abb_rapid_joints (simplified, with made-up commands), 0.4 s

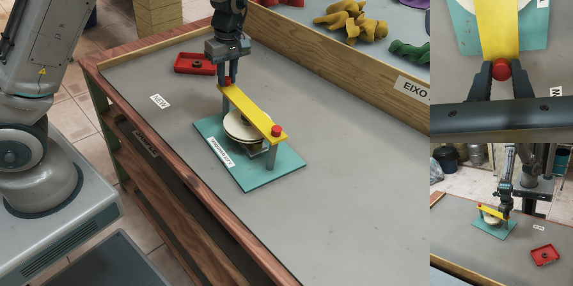R joints 25 30 24 100 -15 53 111, 570 -65 158, 1 0 -100, -96 28 -1, 23. Torso joints 494. Base. Camera 15 -579 661, 50 51 -70, 71 -70 0
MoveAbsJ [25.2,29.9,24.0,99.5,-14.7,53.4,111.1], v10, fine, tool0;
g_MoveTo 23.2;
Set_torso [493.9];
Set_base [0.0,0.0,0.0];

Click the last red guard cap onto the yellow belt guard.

MoveAbsJ [24.6,31.4,23.3,100.1,-15.4,51.5,111.6], v30, fine, tool0;
g_MoveTo 0.2;
